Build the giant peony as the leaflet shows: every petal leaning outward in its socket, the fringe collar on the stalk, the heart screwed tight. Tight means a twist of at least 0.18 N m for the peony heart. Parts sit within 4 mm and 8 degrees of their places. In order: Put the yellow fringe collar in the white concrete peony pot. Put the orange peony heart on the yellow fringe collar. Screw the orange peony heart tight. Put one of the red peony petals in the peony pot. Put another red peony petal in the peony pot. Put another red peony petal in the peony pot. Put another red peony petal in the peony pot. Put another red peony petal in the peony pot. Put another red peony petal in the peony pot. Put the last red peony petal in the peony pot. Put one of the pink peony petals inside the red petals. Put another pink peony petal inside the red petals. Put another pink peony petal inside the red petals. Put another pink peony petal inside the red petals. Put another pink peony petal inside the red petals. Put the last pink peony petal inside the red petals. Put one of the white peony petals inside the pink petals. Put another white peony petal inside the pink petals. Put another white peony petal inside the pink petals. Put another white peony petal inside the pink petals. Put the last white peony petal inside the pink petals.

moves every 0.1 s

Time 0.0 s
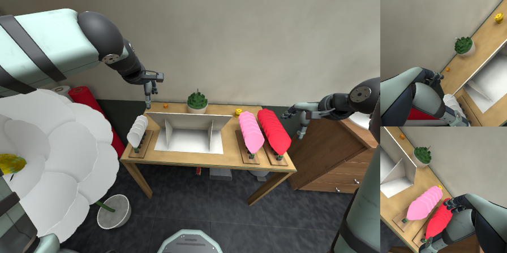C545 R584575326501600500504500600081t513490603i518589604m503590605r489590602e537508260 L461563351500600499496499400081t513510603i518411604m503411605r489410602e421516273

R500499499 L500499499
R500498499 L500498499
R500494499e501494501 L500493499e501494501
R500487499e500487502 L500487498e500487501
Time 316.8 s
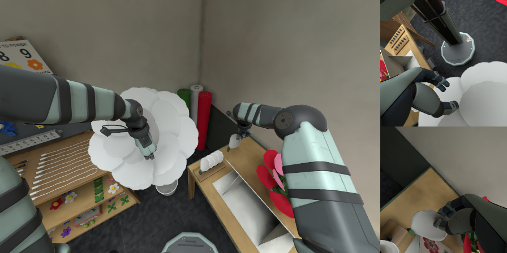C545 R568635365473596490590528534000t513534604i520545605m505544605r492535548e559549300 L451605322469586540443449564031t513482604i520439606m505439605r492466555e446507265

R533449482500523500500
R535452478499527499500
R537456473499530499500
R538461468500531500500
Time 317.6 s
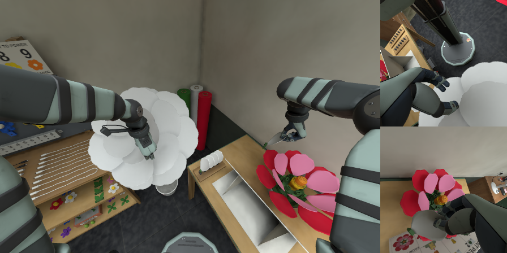C545 R600605339476596515584528453000t513534604i520545605m505544605r492536547e575529284 L451605322469586540443449564031t513482604i520439606m505439605r492466555e446508266

R536494447499531500500e520486475
R535498447499530499500e522490475
R534500447500530499500e521492474
R532503447500530500500e522496474
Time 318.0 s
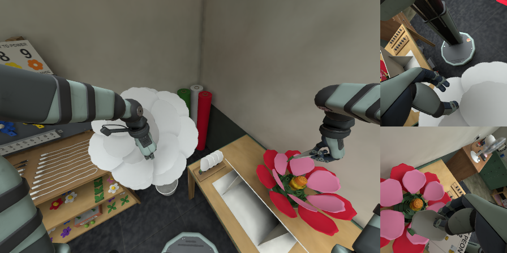C545 R618604314487596525548528417000t513534604i520545605m505544605r492536547e585522271 L451605322469586540443449564031t513482604i520439606m505439605r492466555e446507266

R530506448500531500500t499511496r500501500e521499477
R527511451499530499500e522502478
R522518455499525499500e526507477
R514525463500519500500
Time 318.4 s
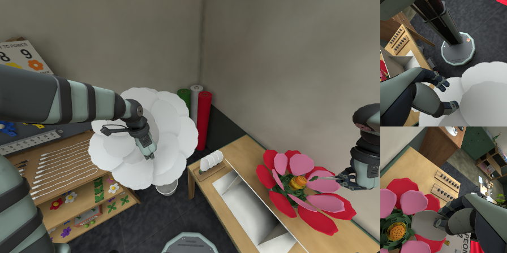C545 R630611293498596528510528405000t512534604i520545605m505544605r492537547e596524259 L451605323469586540443449564031t513482604i520439606m505439605r492466555e446508266

R505530474500514500500
R499533486500510499500
R497535498500506499500
R497532505500503500500
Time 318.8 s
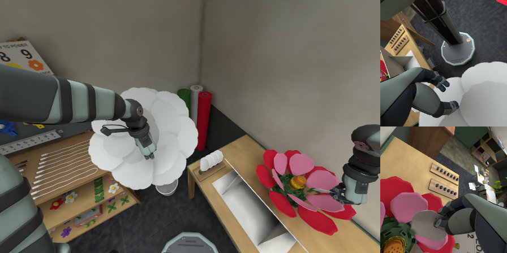C545 R631626289502596528497528404000t512534604i519545605m505544605r492537547e605532256 L451605323469586540443449564031t513482604i520439606m505439605r492466555e445508267

R498525506
R499516504
R499506500
R499500499
